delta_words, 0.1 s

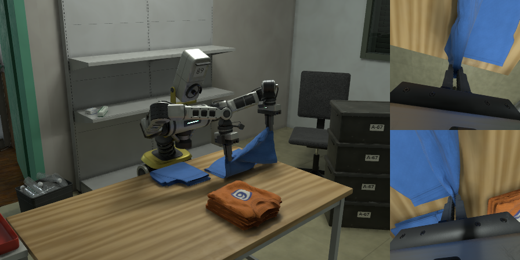R 153 679 1706, 12 98 -14, 64 -18 -75, 5. L 369 596 1899, 6 100 -7, -65 9 76, 9. Base. Camera 778, 0 30 95, 100 0 0

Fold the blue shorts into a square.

R left 9 down 2 away 10 tipnear 1 tipright 1 open 1 L left 18 down 5 away 21 tipaway 0 close 2 B500500500
